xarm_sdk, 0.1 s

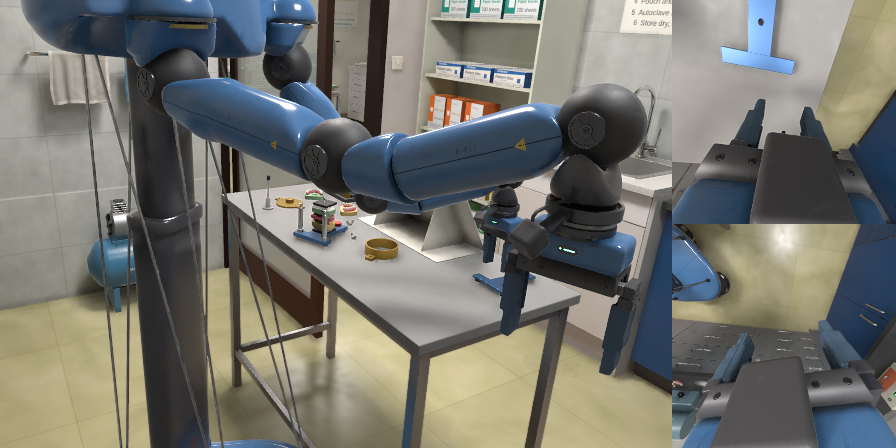R 707 -447 343, 0 0 -100, 94 -35 0, 94. L 603 324 102, 2 -1 -100, 75 -66 2, 52. Base. Camera 660 -1016 648, -32 88 -34, 94 35 4
right.set_servo_cartesian([707.3, -447.5, 342.8, 179.9, -0.1, 69.5])
right.set_gripper_position(850)
left.set_servo_cartesian([602.8, 324.2, 102.1, 178.9, -0.3, 48.4])
left.set_gripper_position(469)
base.move(0.0, 0.0, 0.0)

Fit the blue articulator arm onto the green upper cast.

right.set_servo_cartesian([707.3, -447.2, 342.7, 179.9, 0.0, 69.5])
left.set_servo_cartesian([616.5, 377.5, 82.7, 179.7, -0.3, 48.4])
base.move(-0.2, 0.0, 0.0)
